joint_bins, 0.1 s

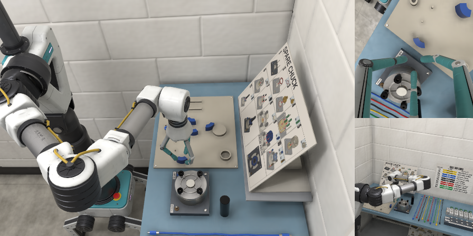R joints 101 50 -109 125 90 -77 65, 486 -178 91, -1 0 -100, 99 14 -1, 34, tips 0 -23 199, 20 12 199, -20 11 199. Torso joints 404. Base. Camera 591 -821 1073, -10 64 -76, 99 5 -9

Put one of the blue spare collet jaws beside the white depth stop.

126 125 128 130 125 129 115 49 128 128 128 128 128 128 128 128 128 128 128 128 128
